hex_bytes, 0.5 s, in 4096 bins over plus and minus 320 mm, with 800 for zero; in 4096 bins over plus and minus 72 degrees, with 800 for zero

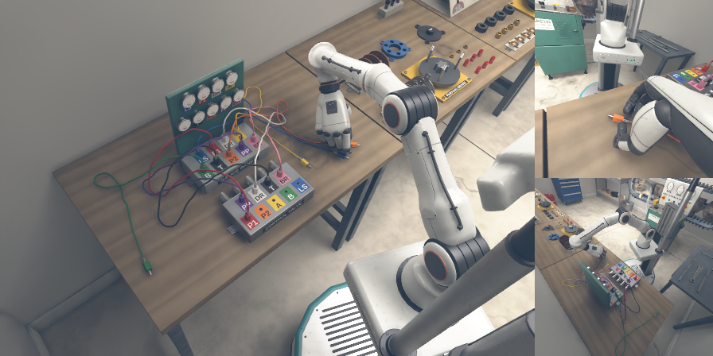R 322 1050 883, 41 91 -6, -12 -1 -99, 12, tips 24 43 155, 25 89 157, 9 62 105, -14 57 94, -30 55 85. Base. Camera 1059, 4 82 57, 100 -5 0

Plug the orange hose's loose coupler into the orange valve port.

7FD7FF851800800800FE38048288008067CC802800800800800800800800800800800800800
